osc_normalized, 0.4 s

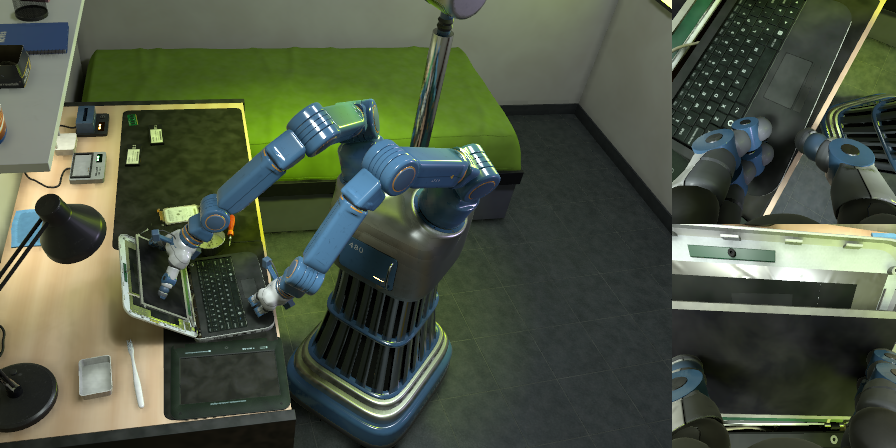R 613 -352 100, 47 -44 -77, -66 -75 2, 115, tips 0 -84 107, 15 82 110, -15 83 110. L 494 -107 51, -8 -54 -83, -98 20 -3, 20, tips 0 22 116, 15 -20 117, -14 -21 118. Camera 1386 570 1324, -65 -37 -67, -56 82 9

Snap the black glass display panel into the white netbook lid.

[-0.061, 0.059, 0.090, -0.115, 0.104, 0.184, -1.00, 0.000, 0.005, -0.006, 0.000, -0.002, -0.002, 0.000, -0.002, -0.001, 0.000, 0.000, 0.011, 0.000, 0.000, 0.000, 0.52, 0.000, 0.000, 0.000, 0.000, 0.000, 0.000, -0.002, 0.001, -0.006]
